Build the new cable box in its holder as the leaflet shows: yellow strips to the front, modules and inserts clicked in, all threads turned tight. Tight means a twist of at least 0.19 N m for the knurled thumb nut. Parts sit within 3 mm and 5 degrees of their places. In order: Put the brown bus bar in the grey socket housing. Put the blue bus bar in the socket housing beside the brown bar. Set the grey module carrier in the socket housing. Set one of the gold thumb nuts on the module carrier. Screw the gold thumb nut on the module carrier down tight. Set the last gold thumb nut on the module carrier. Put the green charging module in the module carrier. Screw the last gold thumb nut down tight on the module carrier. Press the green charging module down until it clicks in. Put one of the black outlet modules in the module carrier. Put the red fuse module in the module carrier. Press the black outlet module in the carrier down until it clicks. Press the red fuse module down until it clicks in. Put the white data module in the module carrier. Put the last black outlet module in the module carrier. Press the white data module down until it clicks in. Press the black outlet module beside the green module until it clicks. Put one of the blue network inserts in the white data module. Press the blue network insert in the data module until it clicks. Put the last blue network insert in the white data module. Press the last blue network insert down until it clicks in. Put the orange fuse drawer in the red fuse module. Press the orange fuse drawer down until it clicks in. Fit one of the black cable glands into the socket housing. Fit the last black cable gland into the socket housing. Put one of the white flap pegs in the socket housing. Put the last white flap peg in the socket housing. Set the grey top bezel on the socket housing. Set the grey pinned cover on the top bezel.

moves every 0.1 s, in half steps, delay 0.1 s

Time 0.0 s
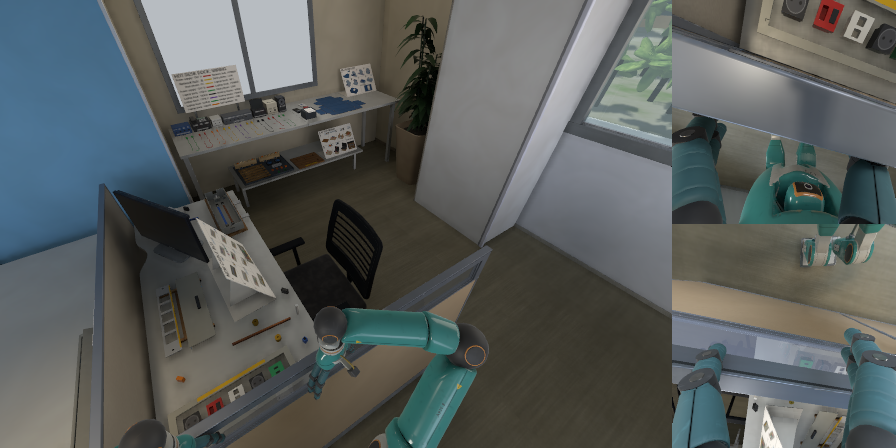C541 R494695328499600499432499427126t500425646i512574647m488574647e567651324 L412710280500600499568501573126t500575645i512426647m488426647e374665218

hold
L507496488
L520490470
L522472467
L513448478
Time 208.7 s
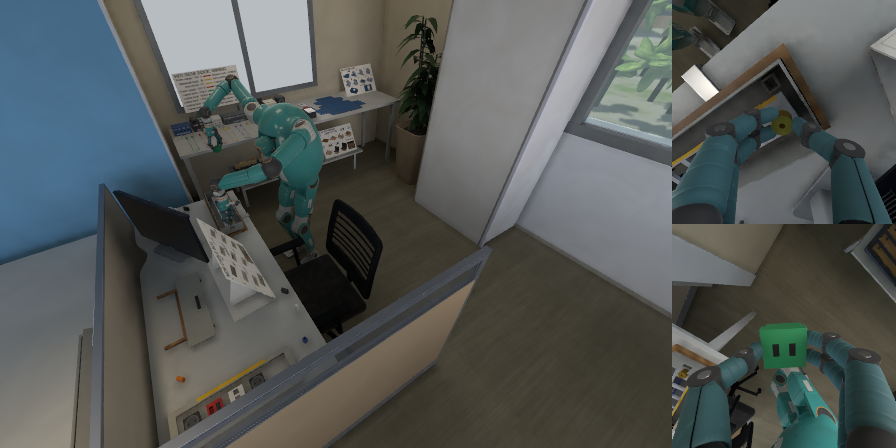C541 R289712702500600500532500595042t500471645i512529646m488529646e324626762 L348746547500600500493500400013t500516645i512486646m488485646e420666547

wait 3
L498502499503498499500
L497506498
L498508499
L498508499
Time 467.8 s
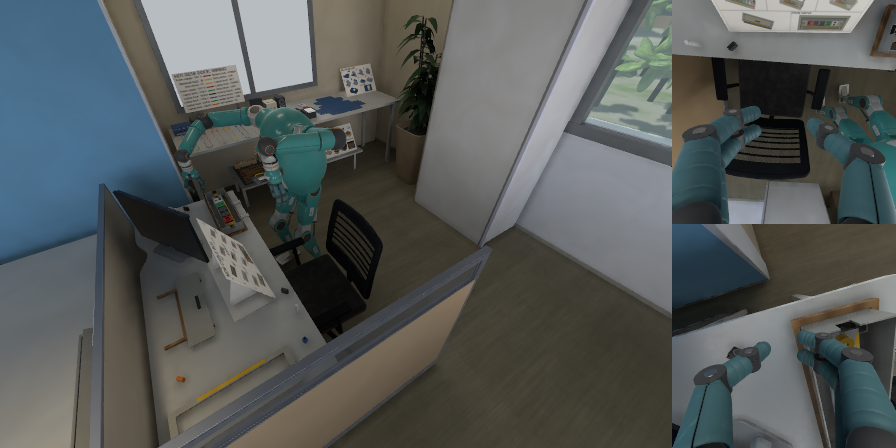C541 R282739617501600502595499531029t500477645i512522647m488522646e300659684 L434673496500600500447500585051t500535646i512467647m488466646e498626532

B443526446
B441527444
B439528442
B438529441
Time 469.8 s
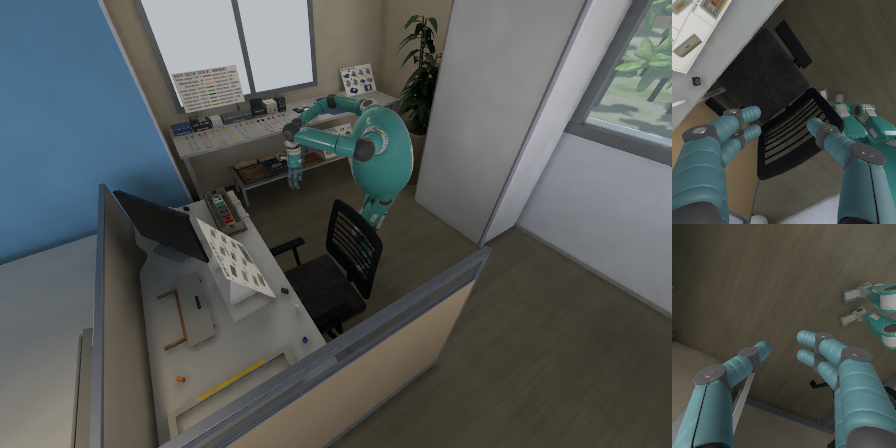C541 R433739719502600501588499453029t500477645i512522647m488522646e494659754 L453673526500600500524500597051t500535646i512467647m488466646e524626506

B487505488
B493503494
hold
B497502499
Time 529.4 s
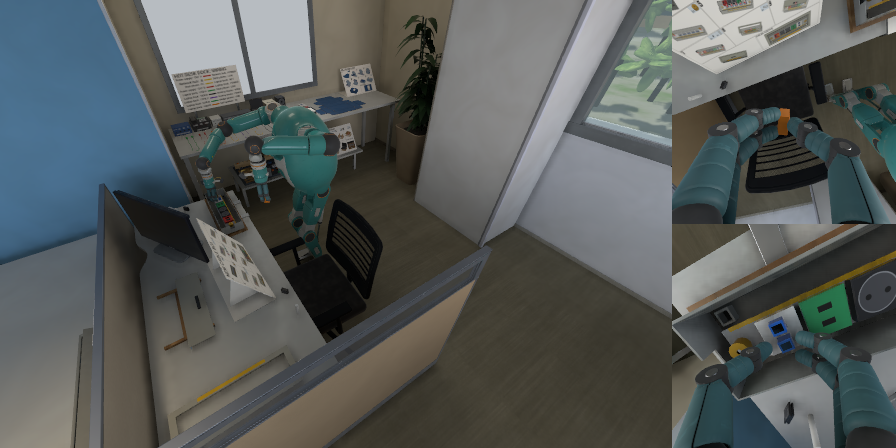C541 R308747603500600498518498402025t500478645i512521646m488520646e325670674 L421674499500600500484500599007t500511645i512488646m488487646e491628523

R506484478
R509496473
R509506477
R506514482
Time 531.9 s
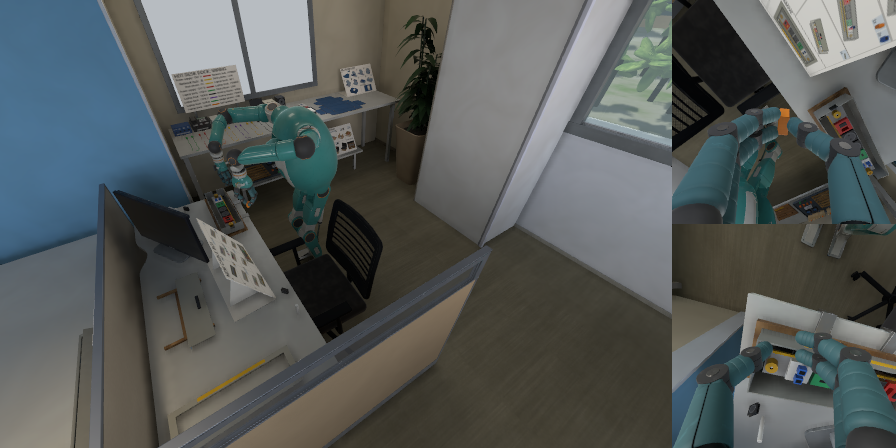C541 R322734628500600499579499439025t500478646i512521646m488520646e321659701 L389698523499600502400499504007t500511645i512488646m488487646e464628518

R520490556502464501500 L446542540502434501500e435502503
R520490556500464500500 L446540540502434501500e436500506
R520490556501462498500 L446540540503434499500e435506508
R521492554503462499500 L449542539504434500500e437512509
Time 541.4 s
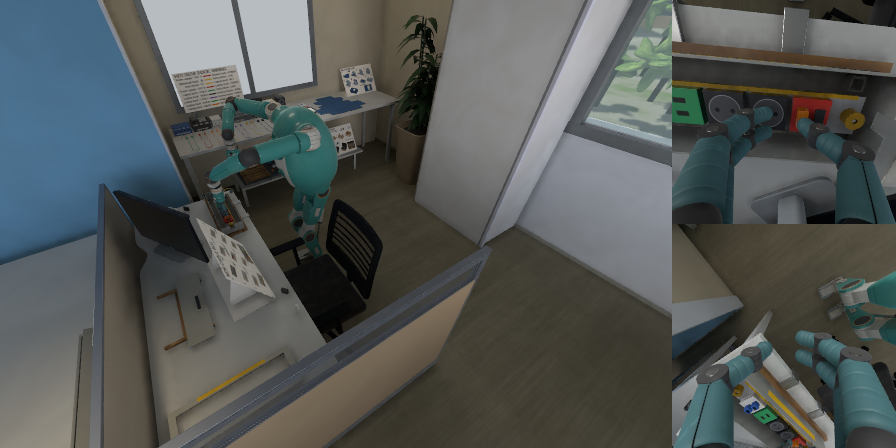C541 R334729657500600501600500501025t500478646i512521646m488520646e327650728 L336747566500600501556500417027t500523645i512479646m488479646e397651545

hold
Lt500496501
hold
Lt500496501
L498504503t500498500i500501500
L498470503t500495499i500504499m500504499
L498454503t500490497i500508498m500507498
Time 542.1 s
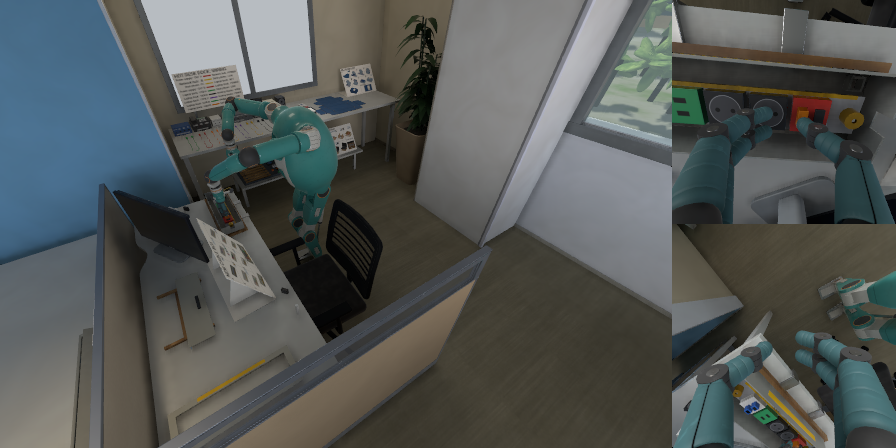C541 R333730657500600501600500501025t500478646i512521646m488520646e327650728 L336746566501600501556500417025t500522646i512480646m488479646e397651545

L500466500t500500501i500499500m500500501
Lt500503501i500497501
hold
hold
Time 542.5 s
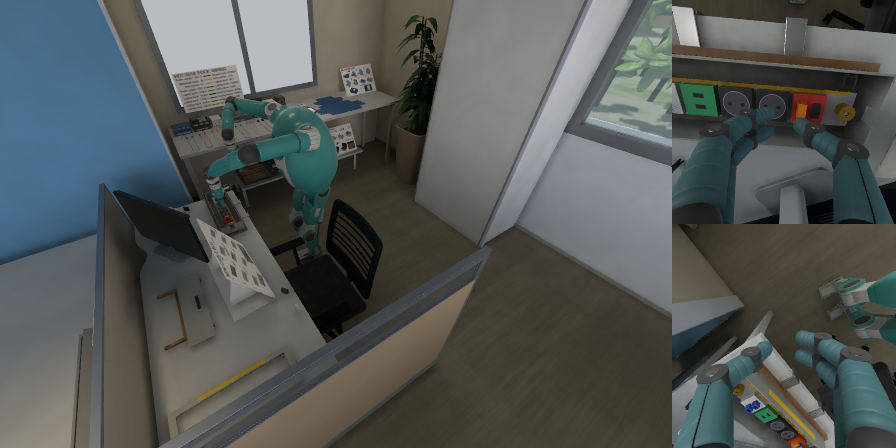C541 R333729657500600500600500501025t500478646i512521646m488520646e327650728 L336740566499600502556502417022t500520645i512481646m488481647e399647544

hold
R502500501
R502502501
R502502501
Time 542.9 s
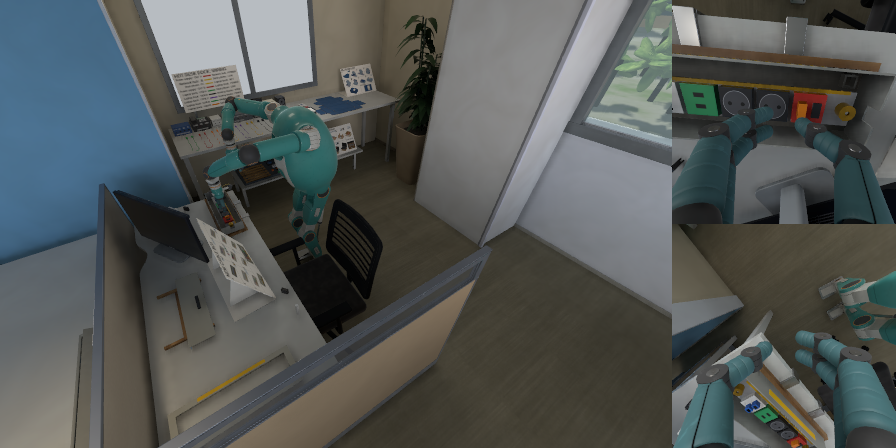C541 R333729657500600500600500501025t500478646i512521646m488520646e327650728 L336740566499600502556502417024t500521645i512480647m488480647e399647543

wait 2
B500500499
B503499492
B509497479
B515495464
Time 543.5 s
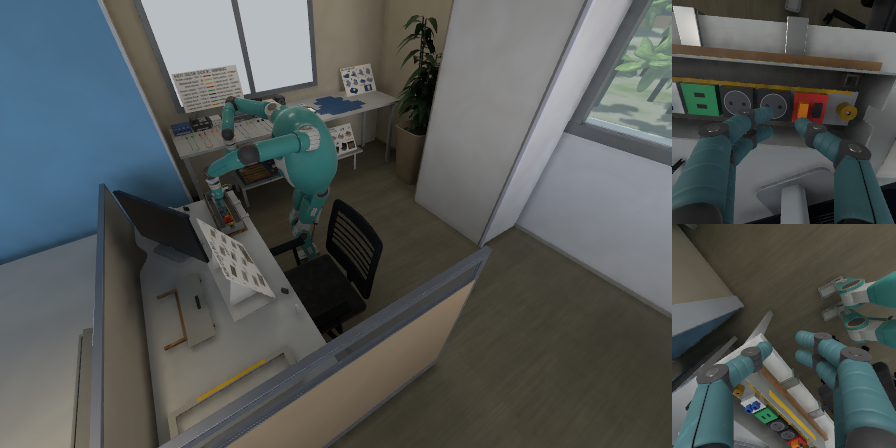C541 R334729658500600500600500500025t500478646i512521646m488520646e328650729 L335740567499600502555502417024t500521645i512480647m488480647e397647544

B520493450
B525491440
B528490433
B528489430
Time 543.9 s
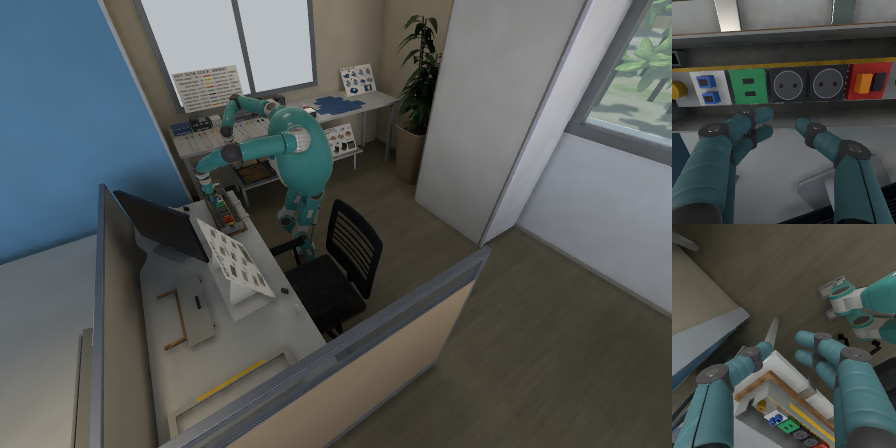C541 R327729671500600501599500485025t500478646i512521646m488520646e331650743 L315740581500600502543502410024t500521645i512480647m488480647e374647549

L500502500 B528489431
B527490434
B524491441
B520493451
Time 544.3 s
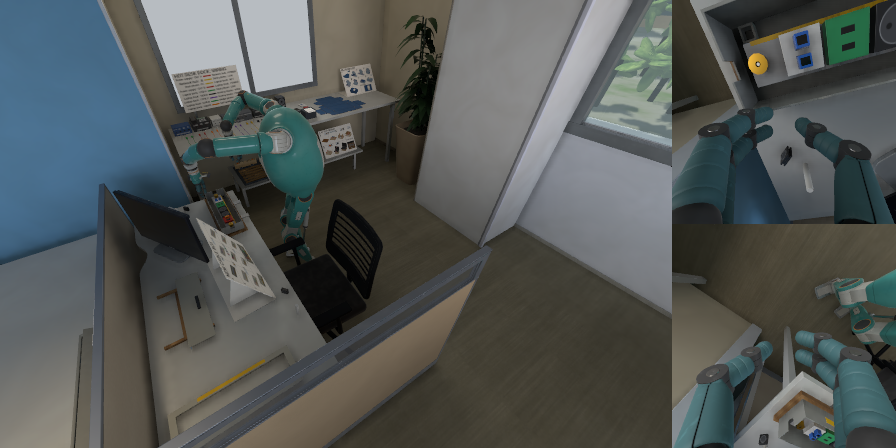C541 R321729693500600500594500465025t500478646i512521646m488520646e340650762 L290740607500600502522502403024t500521645i512480647m488480647e341647563

B515495462
B509497477
B503499492
hold
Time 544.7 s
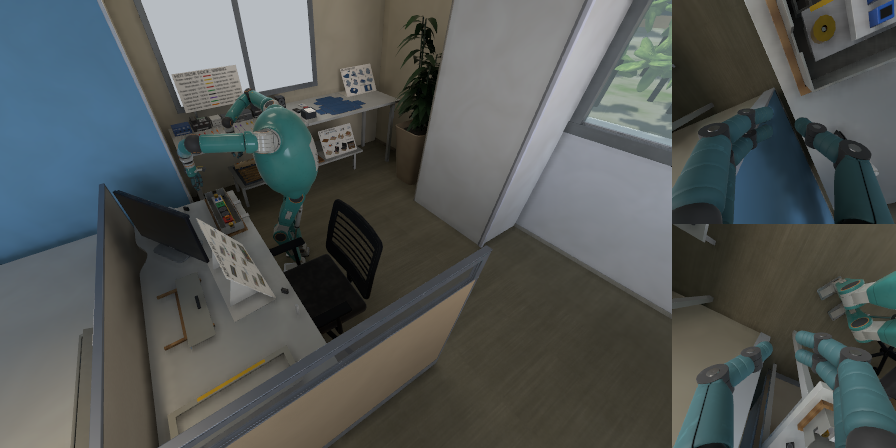C541 R319729706500600500589500454025t500478646i512521646m488520646e347650771 L279740624501600502511502401024t500521645i512480647m488480647e324647575

hold
hold
hold
L487500478500506504500
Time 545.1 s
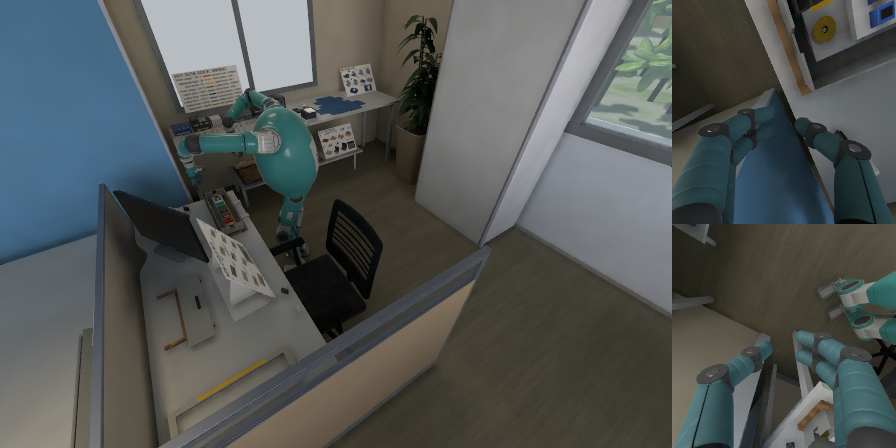C541 R320729705500600501589500454025t500478646i512521646m488520646e347650771 L279740624500600502511502401024t500521645i512480647m488480647e324647574

L475498455500514507500
L467498434500518512500
L460498423499522513500
L459498417498524515500
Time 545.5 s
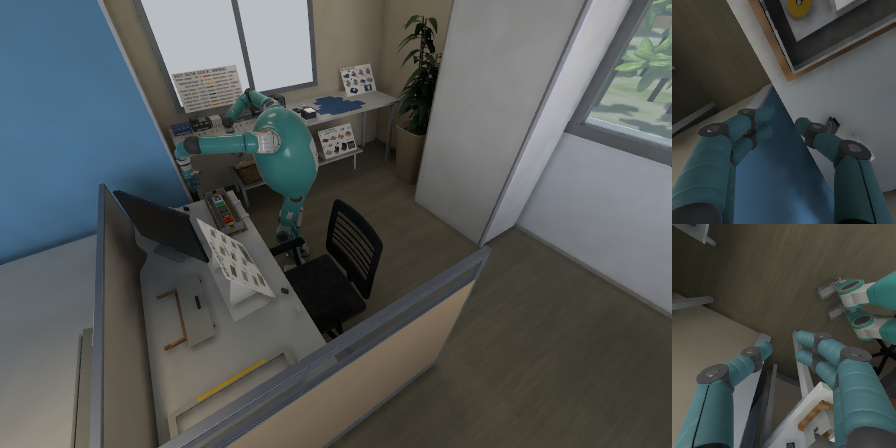C541 R320729705500600500589500454025t500478646i512521646m488520646e347650771 L274740615495600503502503400024t500521645i512480647m488480647e326647569

L460502418498524515500
L466516431497520512500
L473528447497514510500
L485534470499508506500
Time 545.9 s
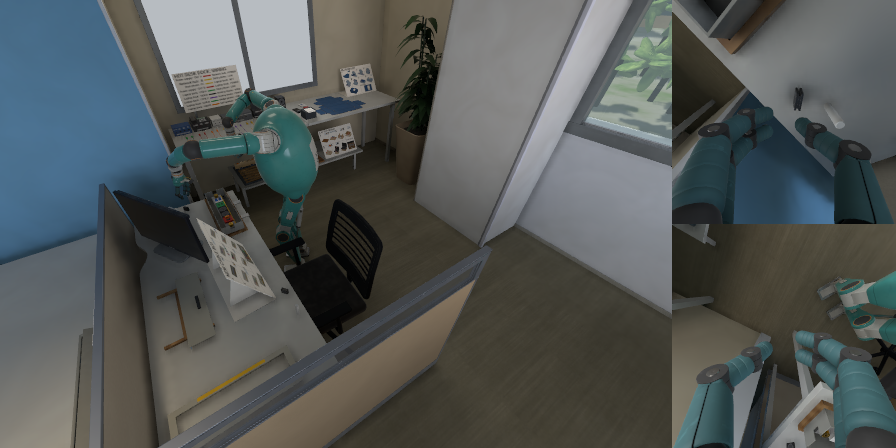C541 R320729705500600500589500454025t500478646i512521646m488520646e347650771 L265741598485599503484501401024t500521645i512480647m488480647e329649559

L496530491
L499516502
hold
hold
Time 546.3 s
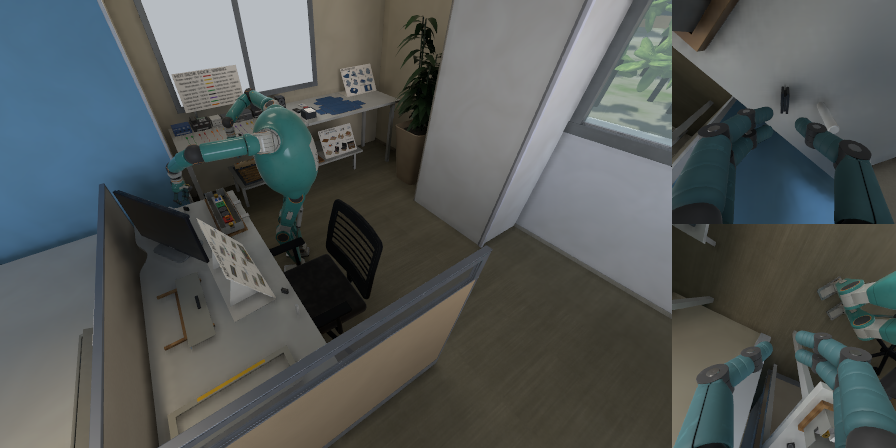C541 R320729705500600501589500454025t500478646i512521646m488520646e347650771 L263747595483598504481500402024t500521645i512480647m488480647e329653558

hold
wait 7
L504526498
L507550497500498500500
L507550497
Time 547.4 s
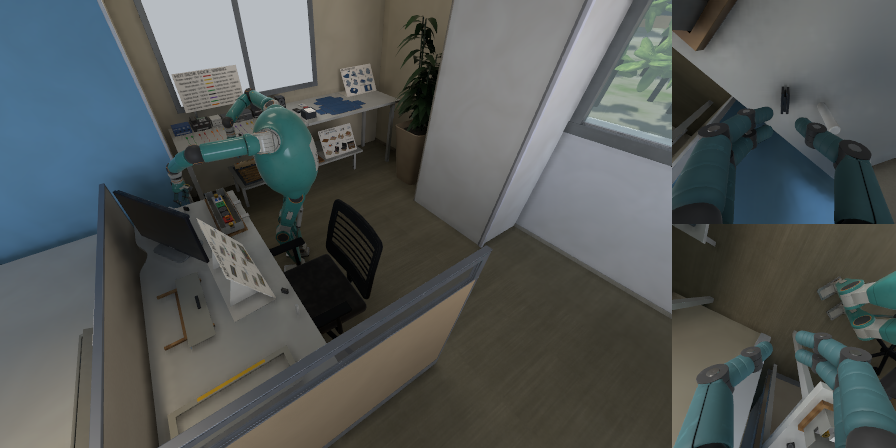C541 R320729705500600500589500454025t500478646i512521646m488520646e347650771 L263749595483598503481500402024t500521645i512480647m488480647e329654559

L503534499
L500520500
hold
hold
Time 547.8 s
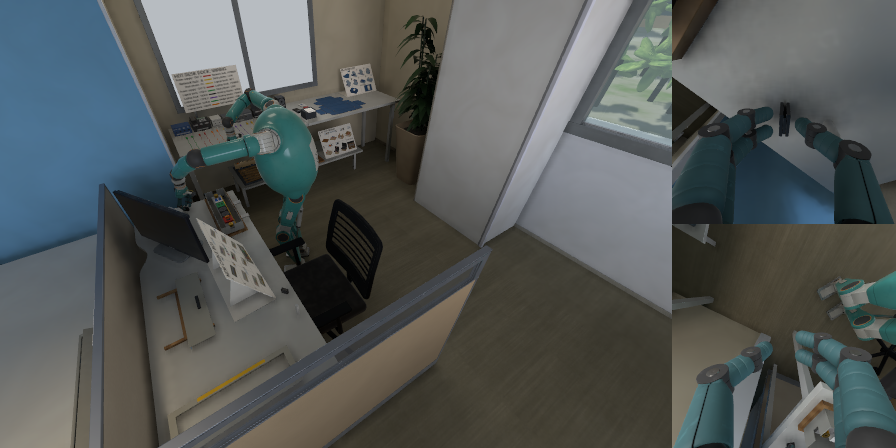C541 R320729705500600501589500454025t500478646i512521646m488520646e347650771 L264757594483598503482500402024t500521645i512480647m488480647e328659560

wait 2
Lt500495500i500505500m500506500
hold
Lt500495500i500505500m500506500
Lt500495500i500505500m500506500
Lt500495500i500505500m500506500
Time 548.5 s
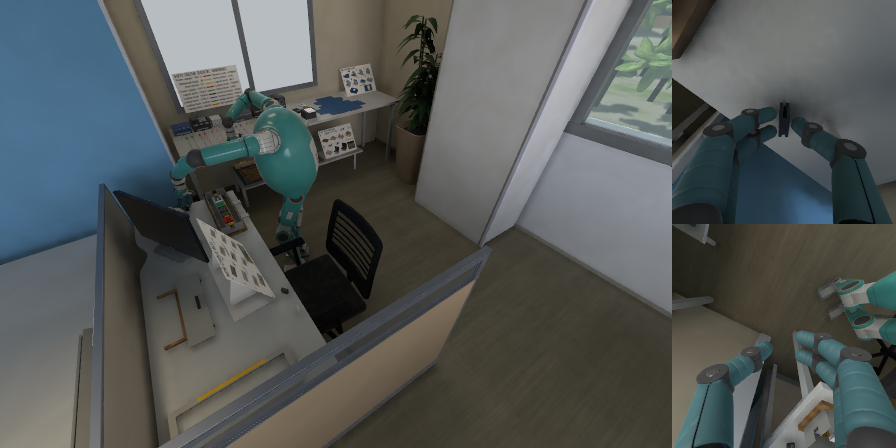C541 R320729705500600501589500454025t500478646i512521646m488520646e347650771 L264757594483598503482500402014t500516645i512485647m488485647e328659560

Lt500495500i500505500m500506500
Lt500499500i500501500m500502499
Lt500493497i500505498m500506497
Lt500487494i500509496m500510495
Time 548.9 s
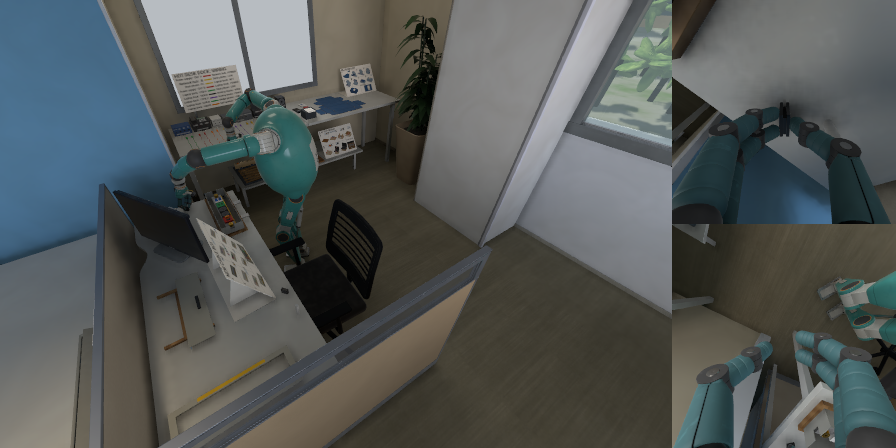C541 R320729705500600501589500454025t500478646i512521646m488520646e347650771 L264757594483598503482500402009t500514646i512487647m488489648e328659560

Lt500483492i500512494m500513494
Lt500484492
Li500512495m500513494
hold
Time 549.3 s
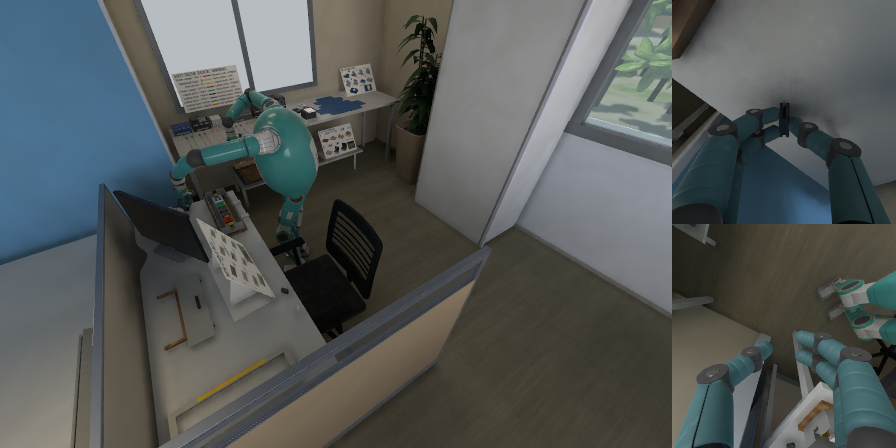C541 R320729705500600500589500454025t500478646i512521646m488520646e347650771 L264757594483598503482500402006t500512645i512488646m488489647e328659560

hold
R494500499 L500476500
R489500498 L500450500
R491500499 L500428500
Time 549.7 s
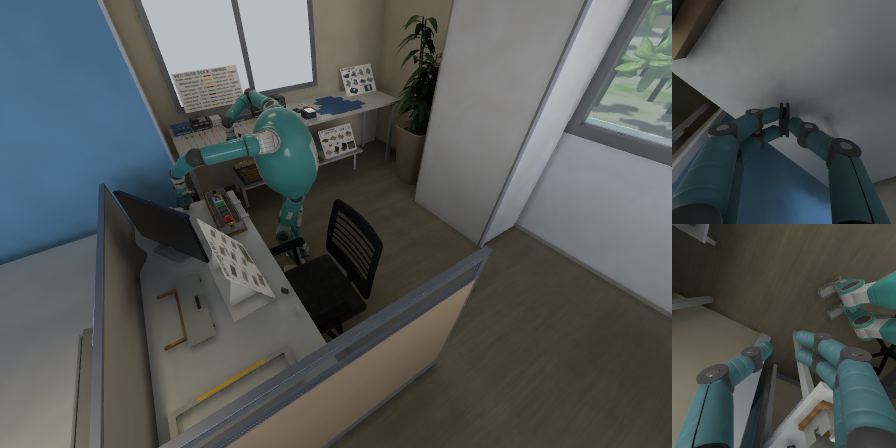C541 R319729705500600500589500454025t500478646i512521646m488520646e347650771 L264753594483598503482500402006t500512645i512488646m488489647e328658559

L503420502501504498500
R500500500 L511428509501522498500
L520450517498542499500
L526476523497554498500
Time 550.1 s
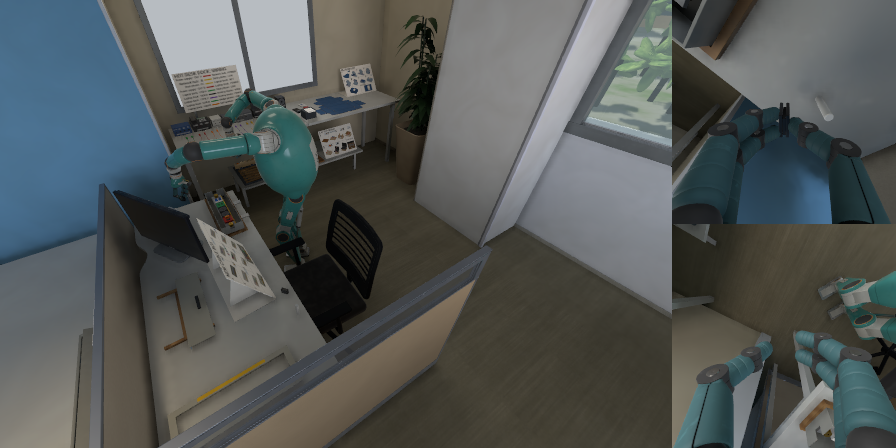C541 R318729705500600500589500454025t500478646i512521646m488520646e347650771 L266738596483598505470500405006t500512645i512488646m488489647e331648555

L529490526499562497500
L531500526499562497500e504498493
L530500525499562497500
L529498526499564497500
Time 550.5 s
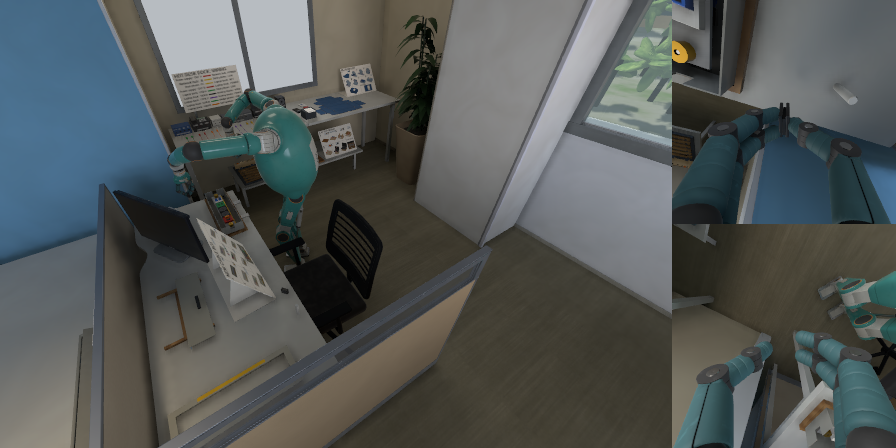C541 R318729705500600500589500454025t500478646i512521646m488520646e347650771 L273736601488599511431500428006t500512645i512488646m488489647e332646552

L531500526499562497500
L531500526499562497500
L530500525499562497500
L530502527499562497500
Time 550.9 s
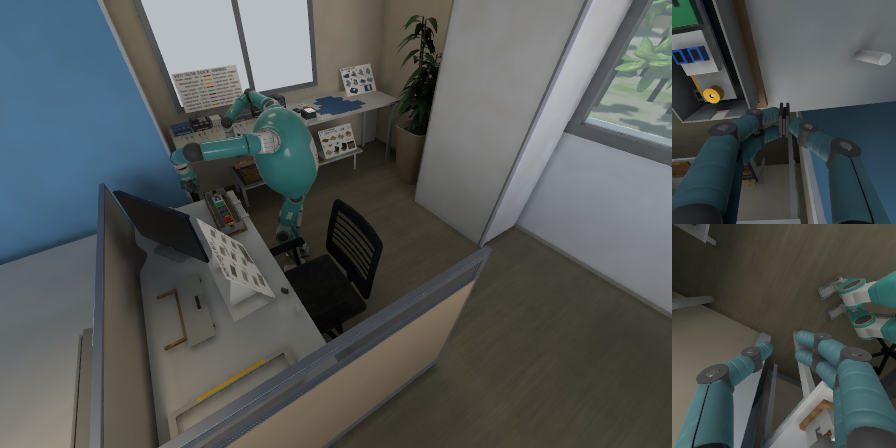C541 R318729705500600500589500454025t500478646i512521646m488520646e347650771 L280736607497599514405501469006t500512645i512488646m488489647e332647552

L530500527499562497500
L530500527499564497500
L529500526499562497500
L530500527500562496500
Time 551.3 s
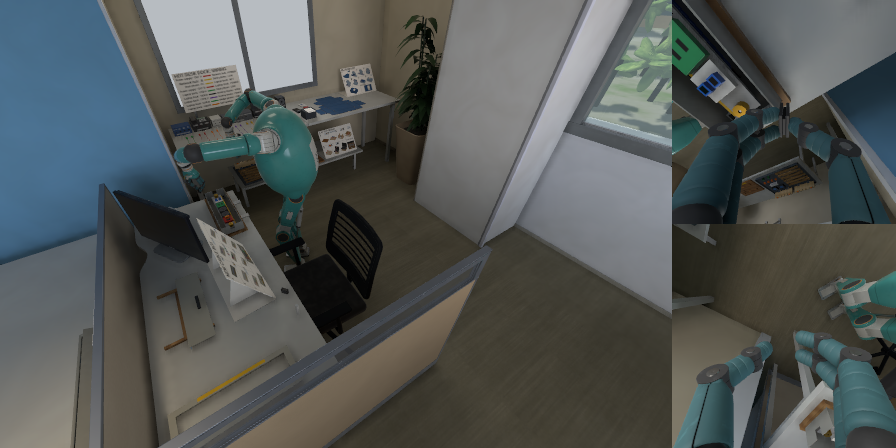C541 R318729705500600500589500454025t500478646i512521646m488520646e347650771 L287736613505599514401503516006t500512645i512488646m488489647e331649554

L530500527500562496500
L530500527499564497500
L530500527499562497500
L532502528500562496500e489500526
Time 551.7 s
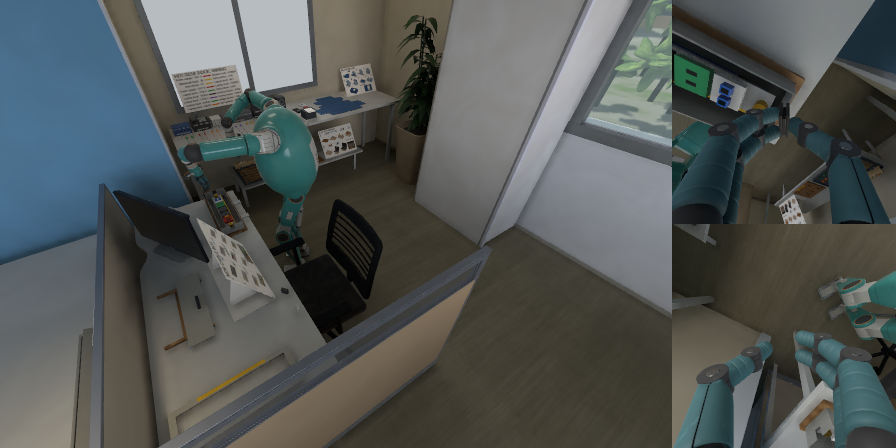C541 R318729705500600501589500454025t500478646i512521646m488520646e347650771 L294736618513599509420505560006t500512645i512488646m488489647e329651558

L530508527500558496500
L518514517501540498500
L506518506501518498500
L500514500
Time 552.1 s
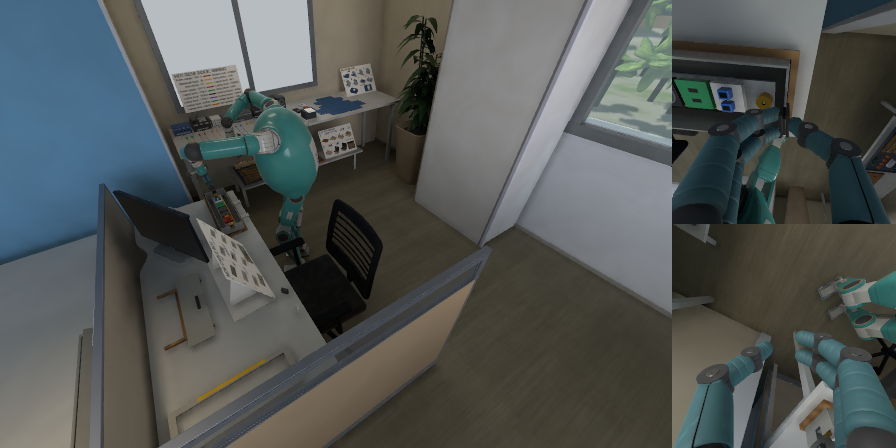C541 R318729705500600500589500454025t500478646i512521646m488520646e347650771 L299738623518598504447506584006t500512645i512488646m488489647e327652563

hold
L500500500
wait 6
R498498499
hold
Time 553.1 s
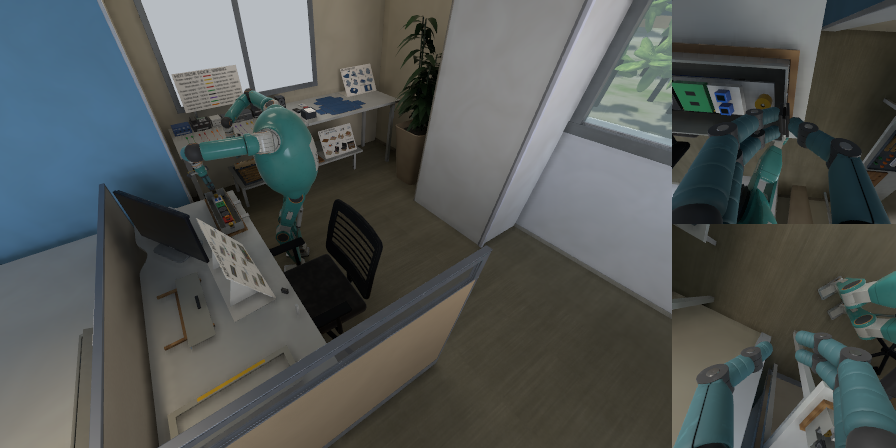C541 R318729705500600500589500454025t500478646i512521646m488520646e347650771 L299739623519598504447506585006t500512645i512488646m488489647e327653563

hold
hold
L502504497507504504500
L503508495512508507500
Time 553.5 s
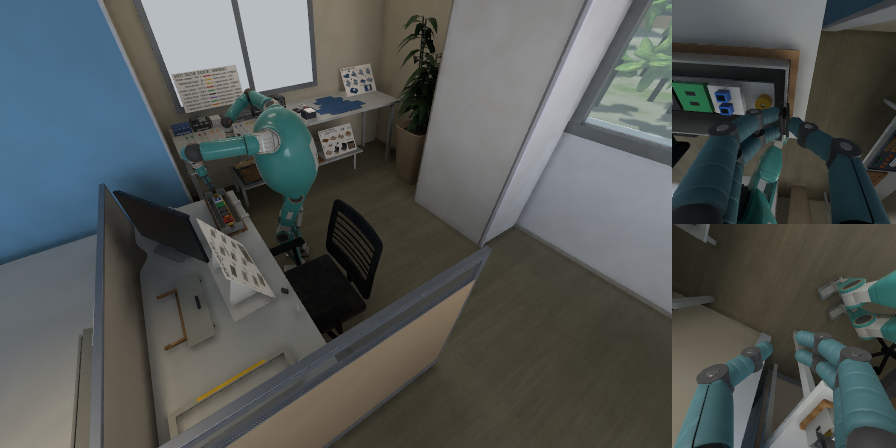C541 R318729705500600500589500454025t500478646i512521646m488520646e347650771 L299739623518598505447506585006t500512645i512488646m488489647e327653563

L505508496509506505500
L503508499
L502510504
L504508505
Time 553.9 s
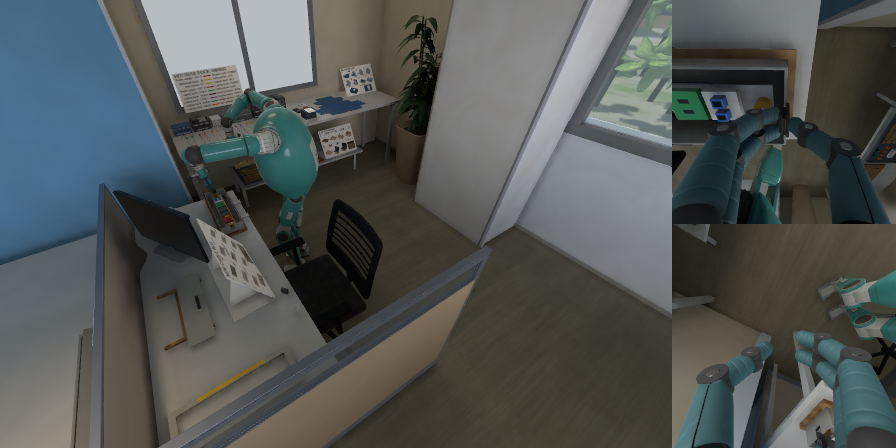C541 R318729705500600500589500454025t500478646i512521646m488520646e347650770 L300741622515598509450500587006t500512645i512488646m488489647e328654559

L503506502
L502506501
L500508500
L498508499
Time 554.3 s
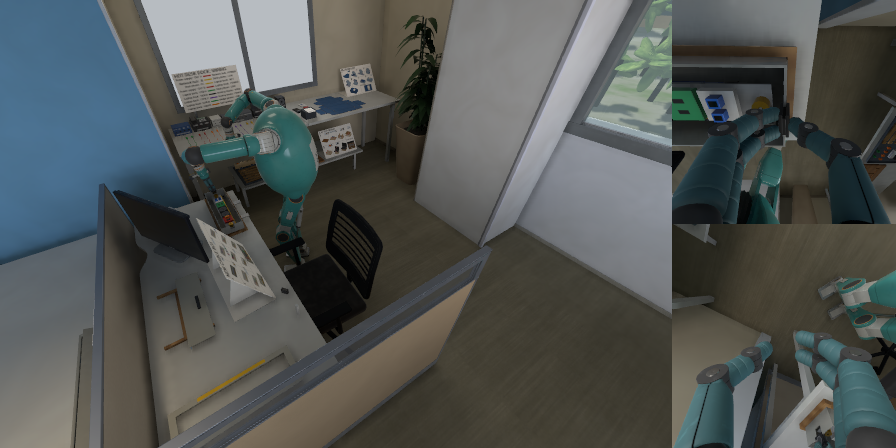C541 R318729705500600500589500454025t500478646i512521646m488520646e347650771 L300742623516598509450500587006t500512645i512488646m488489647e328655560

hold
hold
hold
L498510499
L498518499
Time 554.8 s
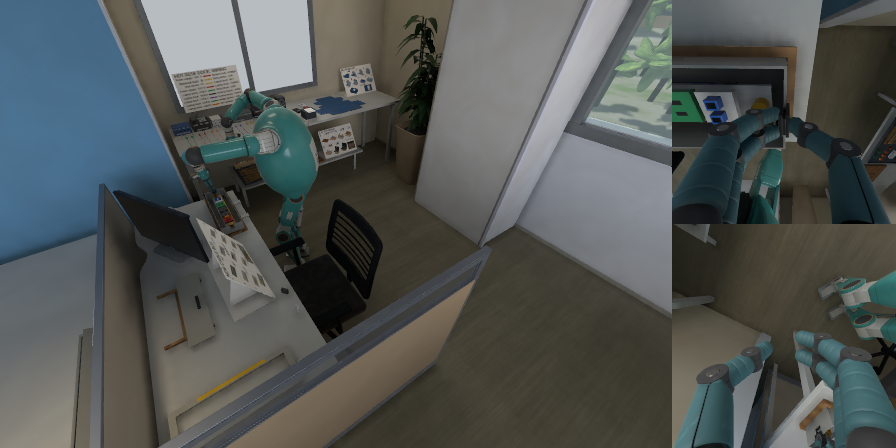C541 R318729705500600500589500454025t500478646i512521646m488520646e347650771 L300743623516598509450500587006t500512645i512488646m488489647e328656560

L499518497
L499514497
L499512497
L499510497
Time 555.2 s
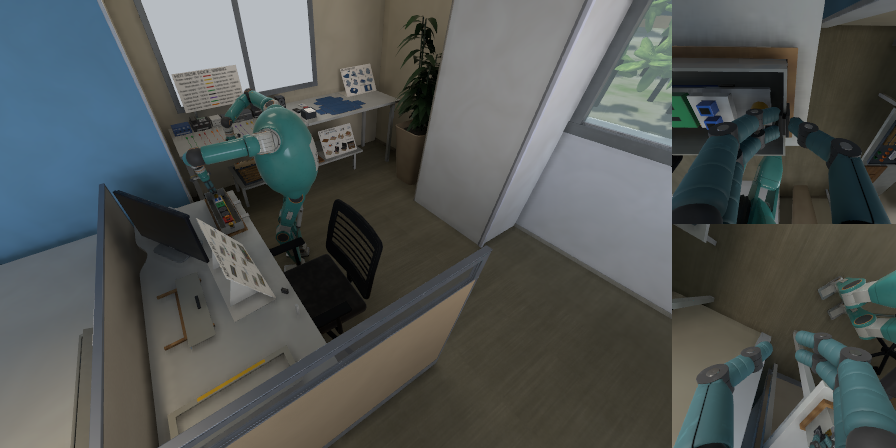C541 R318729705500600500589500454025t500478646i512521646m488520646e347650771 L300746623516598509450499587006t500512645i512488646m488490647e328658560

hold
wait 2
Lt500492497i500506498m500507498
Lt500499500i500501500m500501500
Lt500501500i500498500m500498500
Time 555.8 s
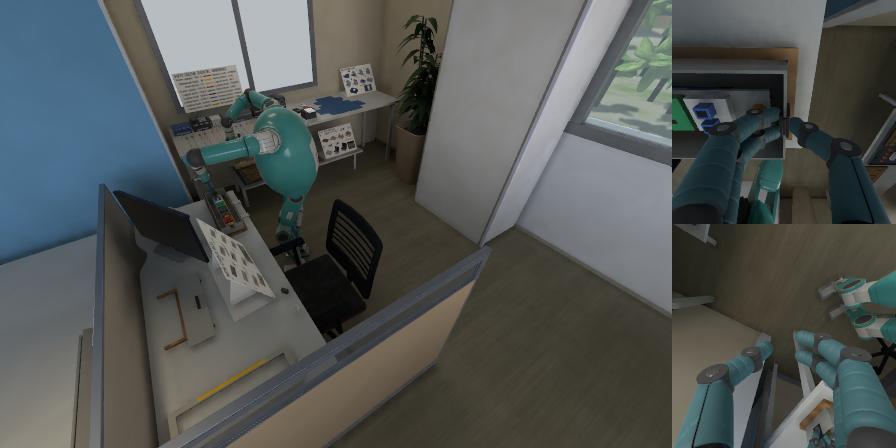C541 R318729705500600500589500454025t500478646i512521646m488520646e347650771 L300748623515598509450499587007t500513645i512489646m488490647e328658560

Lt500502500i500497500m500497500
R500500500 Lt500503499i500496499m500496499
L500500500t500505499i500495500m500494500
Lt500505500
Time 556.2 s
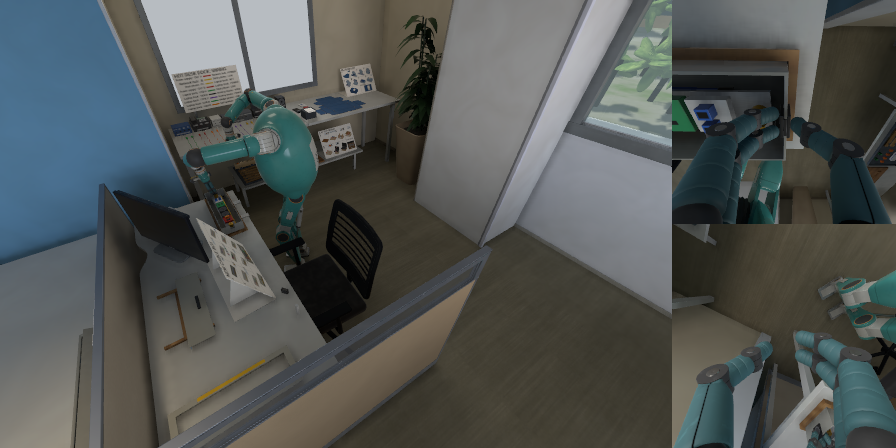C541 R318729705500600500589500454025t500478646i512521646m488520646e347650771 L300748623515598509450500587013t500516646i512486646m488487647e328658560

Lt500502500
hold
Lm500499500
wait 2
R500498500 L500476500t500502500i500498500m500498500
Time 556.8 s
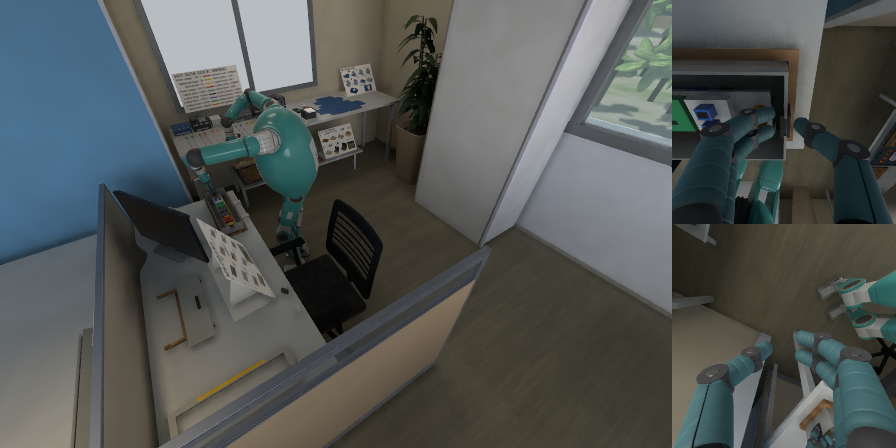C541 R318729705500600500589500454025t500478646i512521646m488520646e347650771 L300748623515598509450500587020t500520645i512482646m488482647e328658560

L503456495
L520454470500496500500
L542466441500492500500
L554476425500490500500
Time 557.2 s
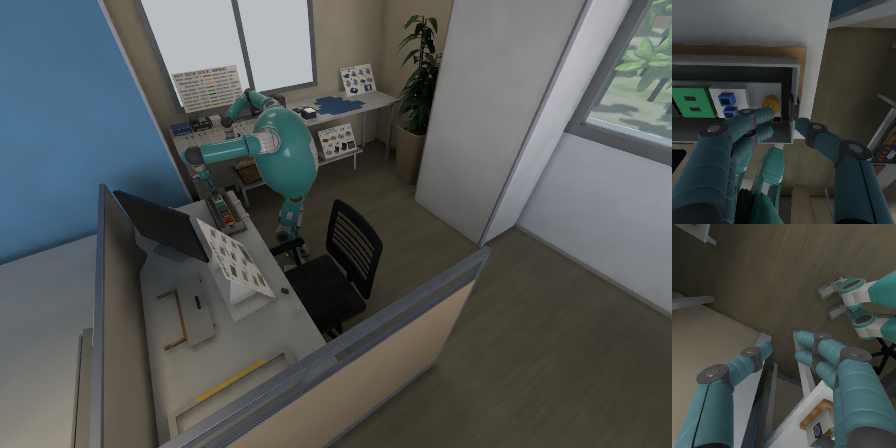C541 R318729705500600500589500454025t500478646i512521646m488520646e347650771 L303740618515598510448500586024t500521645i512480646m488480647e330654556

L557486420500488500500e550470423
L558492418499488497500e558472425
L557492420501488498500e564478428
L558492418500488500500
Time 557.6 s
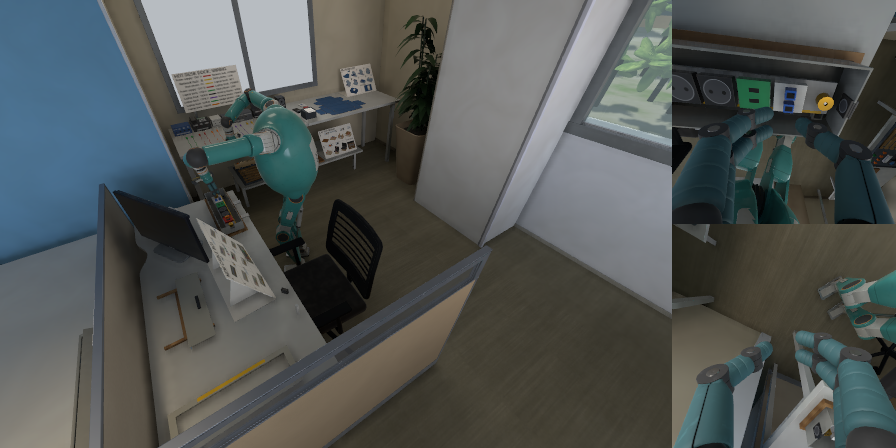C541 R318729705500600500589500454025t500478646i512521646m488520646e347650771 L316736600514598511441499581024t500521645i512480646m488480647e341647539

L558492418498488499500
L556488417498486499500
L558492418499486497500
R500500500 L555492419501486498500
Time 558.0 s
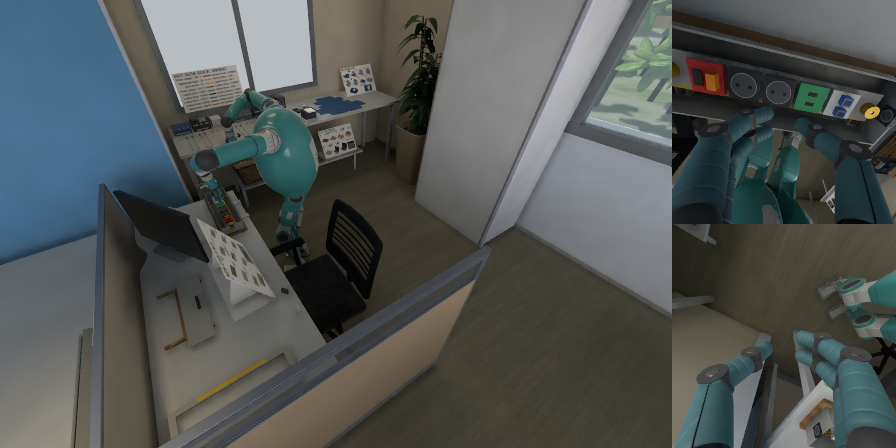C541 R318729705500600500589500454025t500478646i512521646m488520646e347650771 L328734582513598512433500574024t500521645i512480646m488480647e358642523

L556490417500484500500
L557490415498484499500
L556488417498482499500
L556488417498482499500
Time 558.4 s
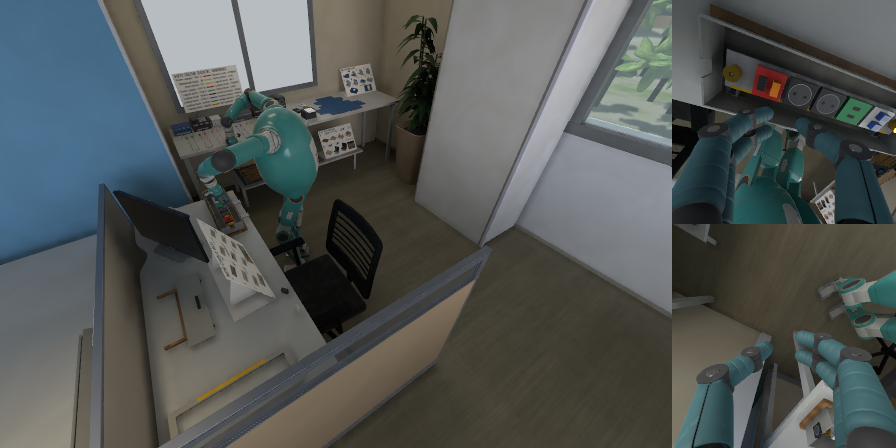C541 R318729705500600500589500454025t500478646i512521646m488520646e347650771 L341732564511598514424500565024t500521645i512480646m488480647e380638514

L555490416500482500500
L555490416501480498500
L554488418498480499500
L544490433498484499500
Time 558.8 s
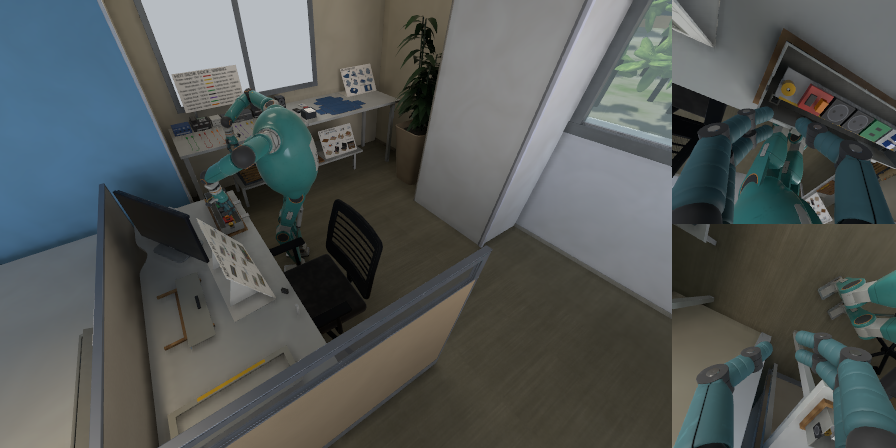C541 R318729705500600500589500454025t500478646i512521646m488520646e347650771 L352730545509598516415499553024t500521645i512480646m488480647e403633511

L532494454500488500500
L514496476e526500504
L504500493e507506500
L498500499498500499500
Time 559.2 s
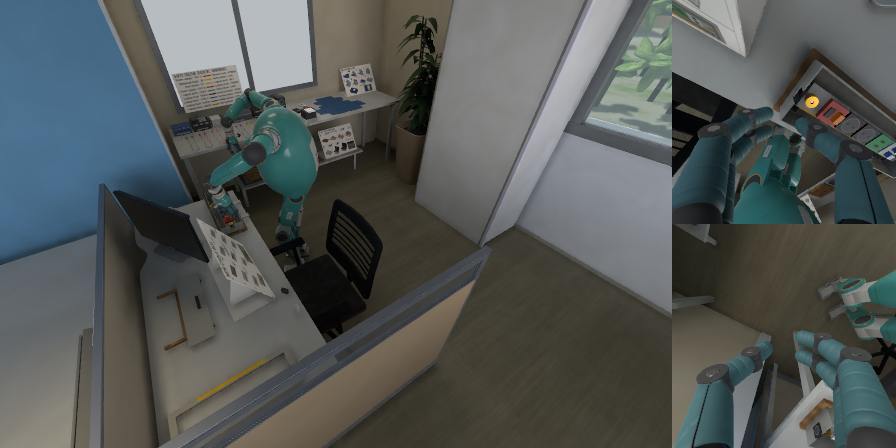C541 R318729705500600500589500454025t500478646i512521646m488520646e347650771 L358728537507598516412499547024t500521645i512480646m488480647e415631513

hold
hold
B500500501
B504503508
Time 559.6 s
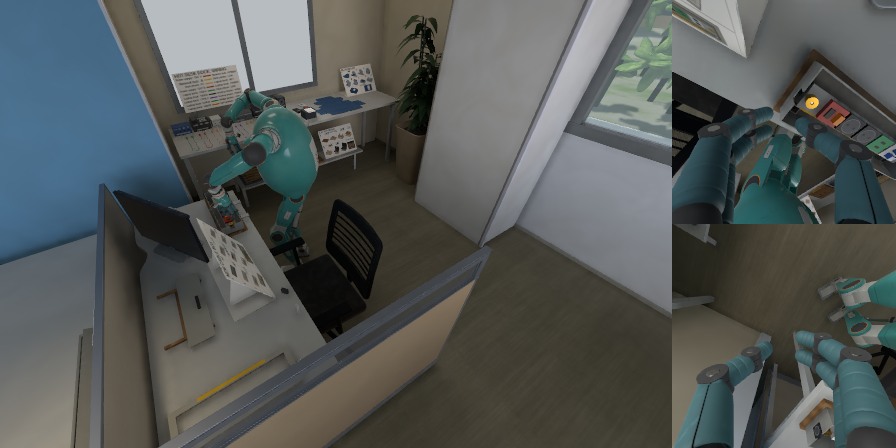C541 R318729705500600500589500454025t500478646i512521646m488520646e347650771 L358728537508599515411500546024t500521645i512480646m488480647e415631513

B511508521
B519513536
B526517548
B531522558
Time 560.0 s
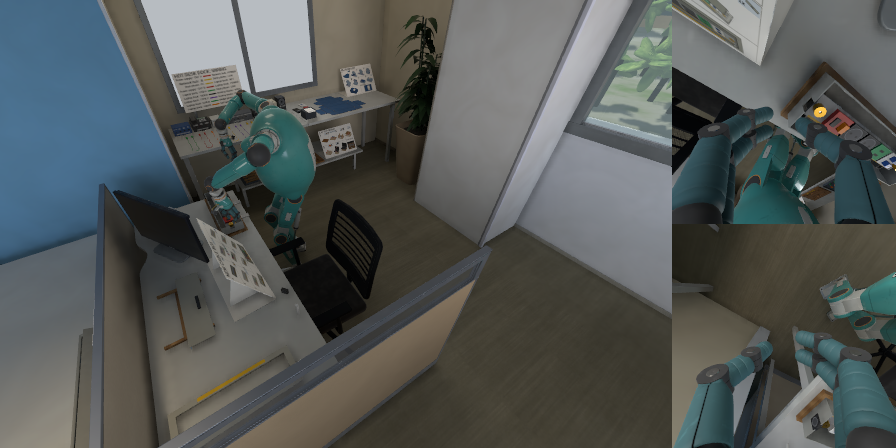C541 R308729693500600500592500461025t500478646i512521646m488520646e335650763 L362728529506599516408500539024t500521645i512480646m488480647e419631510

B535525566
B536526570
B536526570
L502500501 B535525568
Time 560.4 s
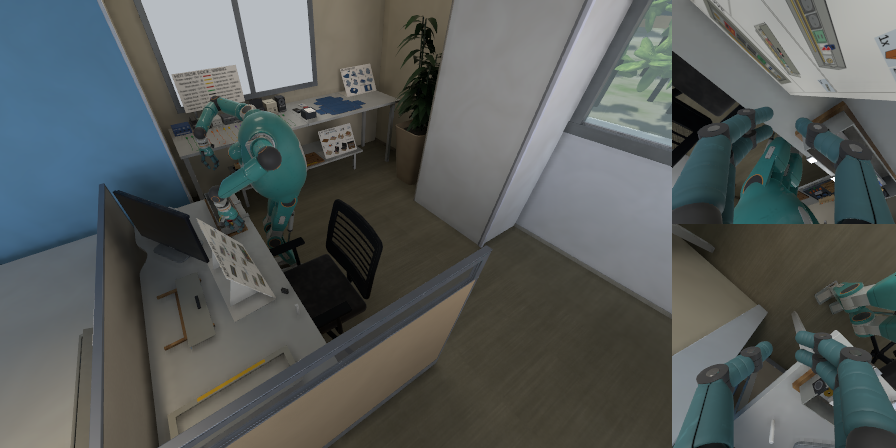C541 R287729659500600500598500481025t500478646i512521646m488520646e300650735 L372728509503599517402500520024t500521645i512480646m488480647e432631503

B533523562
B528520553
B521515542
B514510528
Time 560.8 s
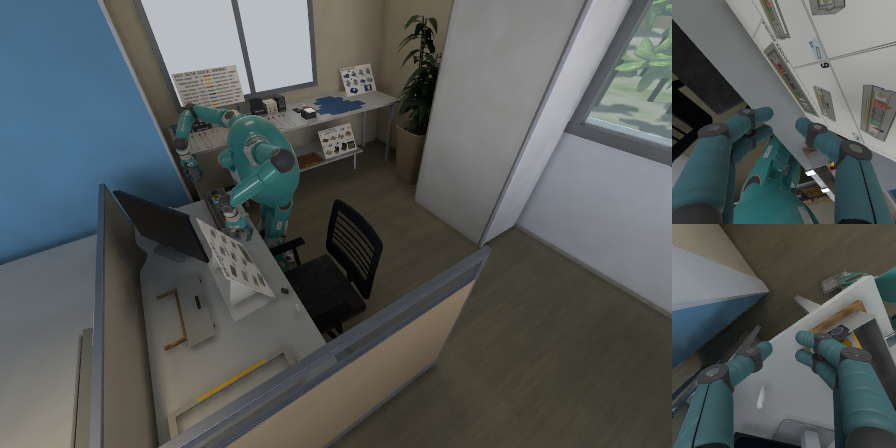C541 R274729626500600501600500499025t500478646i512521646m488520646e272650700 L385729493500598517400500502024t500521645i512480646m488480647e446631499

B507505513
R502500504498500499500
R501500503
hold
